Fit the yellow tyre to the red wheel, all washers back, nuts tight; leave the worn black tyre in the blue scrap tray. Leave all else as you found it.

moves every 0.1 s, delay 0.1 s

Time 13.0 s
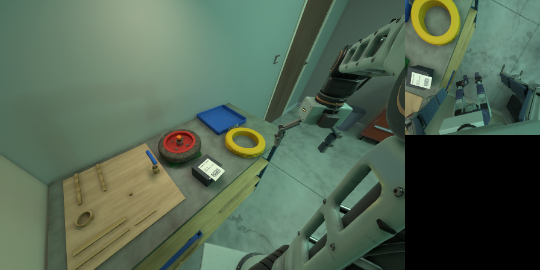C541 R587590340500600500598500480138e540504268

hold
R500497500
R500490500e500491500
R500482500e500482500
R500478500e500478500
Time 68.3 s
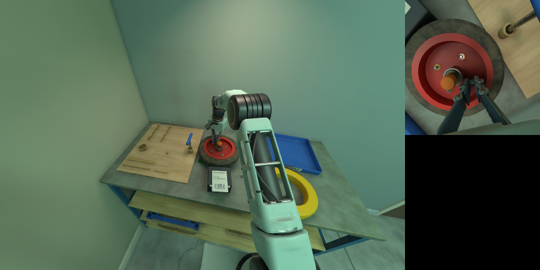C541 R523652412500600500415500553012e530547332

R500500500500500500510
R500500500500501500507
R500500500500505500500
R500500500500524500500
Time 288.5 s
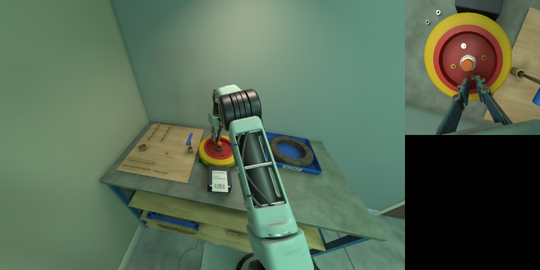C541 R523641411500600500409500458019e524543328

R535488468500455500500
R540497464499456500500
R540499463499457500500
R539500462499458500500
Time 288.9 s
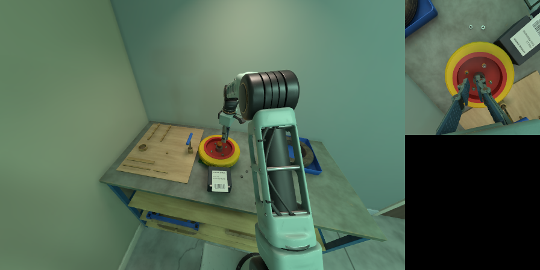C541 R536634399500600501455501411019e533529318

R540500462499458499500
R540500463499458499500
R540502463499457500500
R536511467499454500500
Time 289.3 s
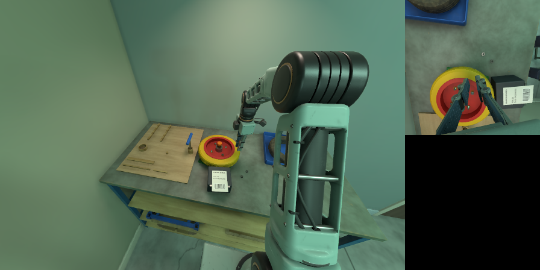C541 R553634383500600501516501401019e544520307

R530523473499452499500
R518538483499452499500
R508548492499454499500
R502547498500461499500
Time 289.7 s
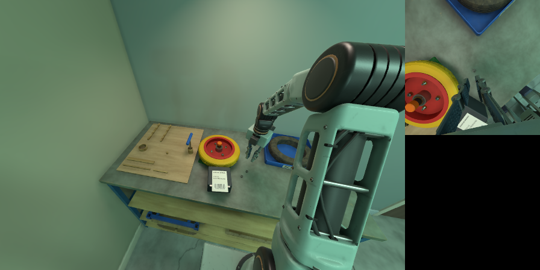C541 R566643371500600501576501435019e554518303

R500539500500469500500
R499524500500481500500
R500508501
R499501500500499500500
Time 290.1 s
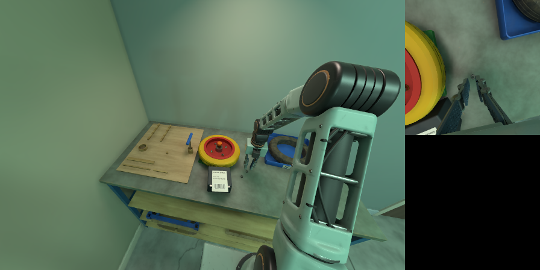C541 R566660370500600500597500476019e560526310

hold
R501500500500500500500
hold
hold
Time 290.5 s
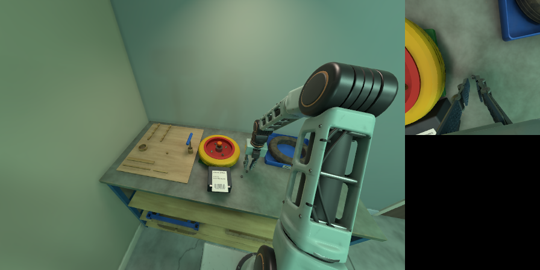C541 R566660371500600500597500477019e560526311

hold
R500510499500501500503
R501520499
R501521499500501500500
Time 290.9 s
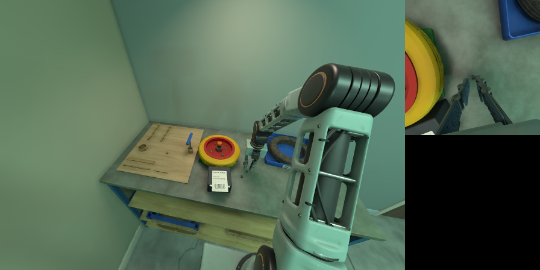C541 R567663370500600500597500476022e561526312

R501515500e505507507
R500508500
R500503500
R500501500
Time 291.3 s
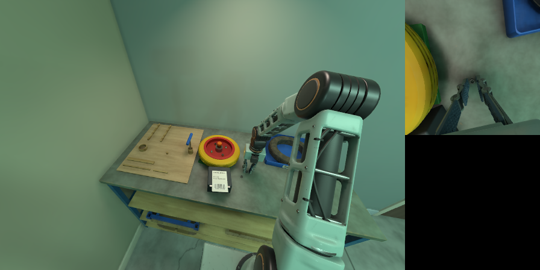C541 R567669370500600500597500475022e562530315

R500501500500500500490
R500501500500500500490
R500501500500500500490
R500500500500500500484
hold
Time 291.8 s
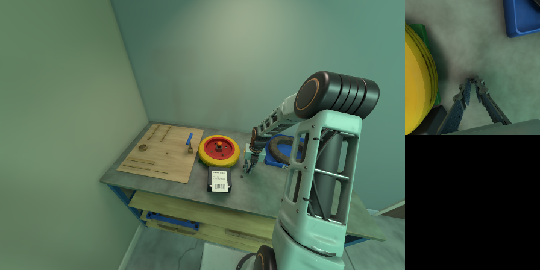C541 R567669370500600500597500475013e562530315

hold
hold
hold
hold
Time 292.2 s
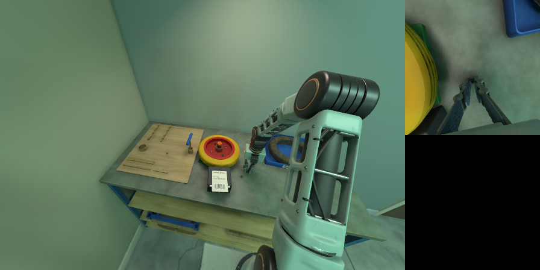C541 R567669370500600500597500475012e562530315

hold
R500488500500491500500
R500476500500479500500
R500469499500466500500
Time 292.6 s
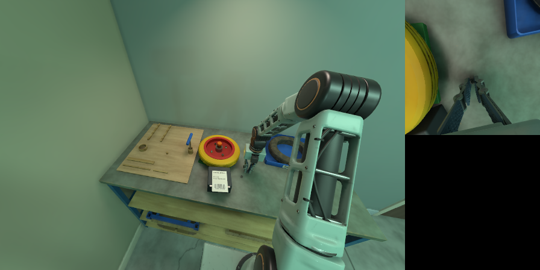C541 R567667370500600500598500480012e562529314

R499470500500456500500
R498471503500452500500
R497474505499452499500
R493478509499451499500
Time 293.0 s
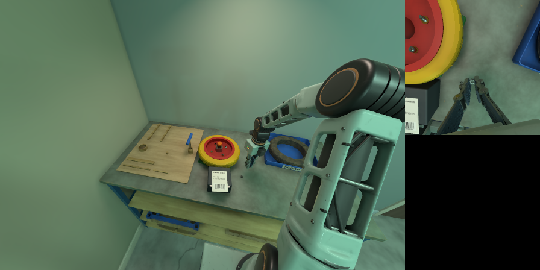C541 R566654371500600501592500540012e566524306

R489482513500450500500
R486487517500451500500
R483491520500451500500
R480493523500450500500
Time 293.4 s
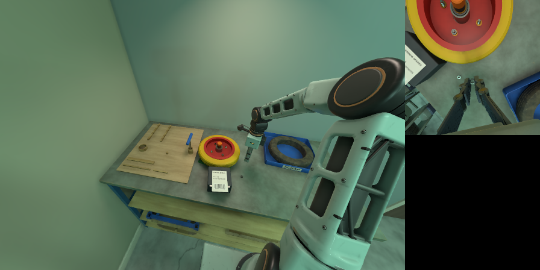C541 R562646376500600500542500591012e570525304

R480494523500451500500
R480493523500451500500e508518515
R479493524501450500500e508519516
R480494524501450500500
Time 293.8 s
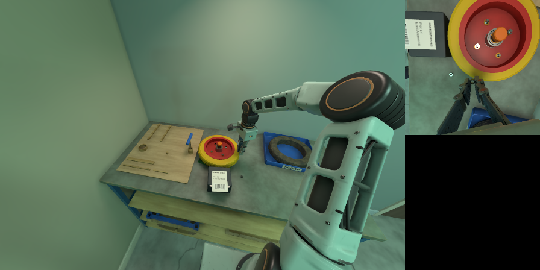C541 R554642386500600500469500595012e573531311

R480494524500450500500
R480493524500450499500
R480494523501451500500
R481494522501454500500
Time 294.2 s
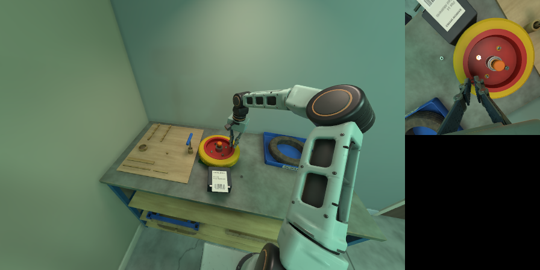C541 R545639396500600500412500548012e574541319

R483494520501458500500
R489497512500473500500
R496499504500490500500
R499499501501498500500
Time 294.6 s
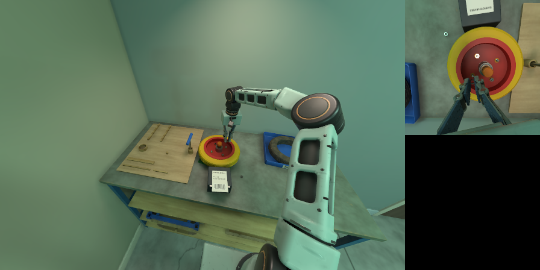C541 R539637404500600500400500492012e572548325

hold
R500500500500500500500
hold
hold
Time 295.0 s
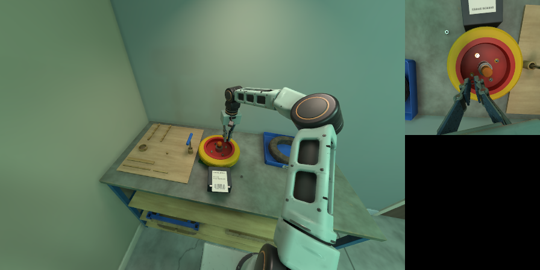C541 R538637405500600501401500490012e572547325

hold
R501511500
R501521501
R501525501
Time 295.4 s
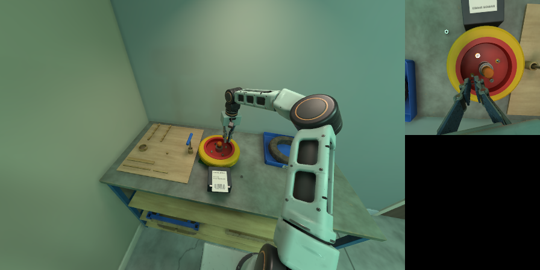C541 R539640405500600500400500490012e572548326

R501522501e504512505
R500516500
R500511500
R500509500
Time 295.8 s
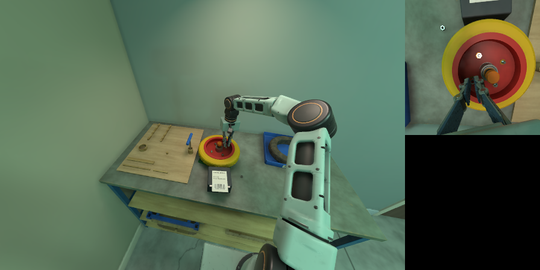C541 R539648405500600500400500490012e573553327

R500509500
R500506500
hold
hold
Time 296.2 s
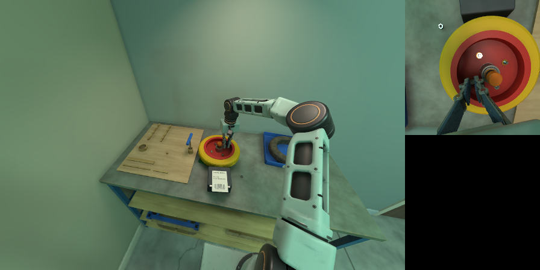C541 R539651405500600500400500490012e573554328

R500501499500521500500
R500501499500543500500
R500501500500553500500
R500501500500554501500
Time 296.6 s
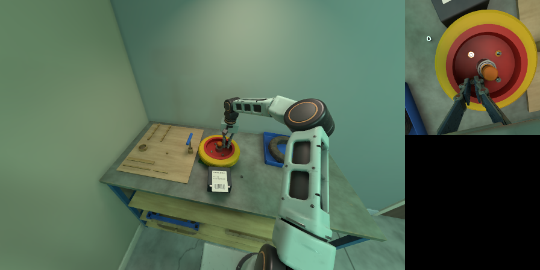C541 R539651405500600500404500530012e571552328

R500501499500554501500
R500501499500553500500e491493499
R500501499500552500500
R500501499500553501500
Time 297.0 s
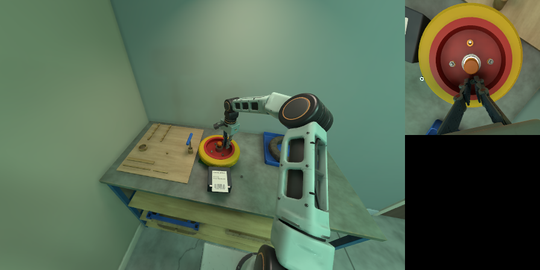C541 R539651405500600500455500589012e566548328

R500501499500553500500
R500501499500552500500
R500501499500552500500
R500501499500553501500
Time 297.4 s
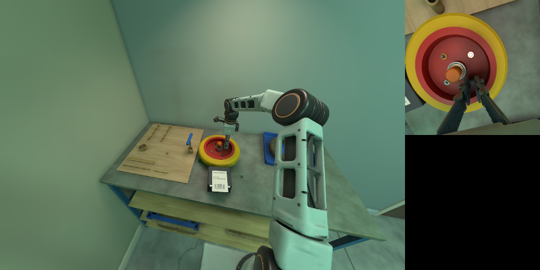C541 R539651405500600500531499595012e561545328

R500501499500554501500
R500501499500552500500
R500501499500552500500
R500501499500553501500
